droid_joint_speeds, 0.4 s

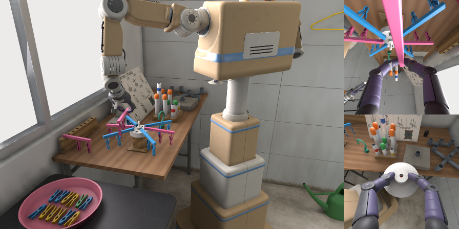R joints 25 53 -60 130 -25 -38 151, 339 -119 234, 49 58 -65, 76 -64 0, 27, tips 0 -22 146, 0 21 147. L joints -21 107 -89 104 55 21 -26, 133 525 218, 51 -35 -79, 57 82 1, 5, tips 0 11 145, 0 -10 146. Torso joints 679. Base. Camera -937 824 648, 83 -41 -38, -45 -89 -1

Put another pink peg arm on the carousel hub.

[0.00, 0.00, 0.00, 0.00, 0.00, 0.00, 0.00, 0.91, 0.000, 0.000, 0.000, 0.000, 0.000, 0.000, -0.01, -0.45, 0.26, -0.34, -0.42, 0.08, -0.30, 1.00, 0.000, 0.000, 0.000, 0.000, 0.000, 0.000, 0.000, 0.000, 0.000, 0.000]
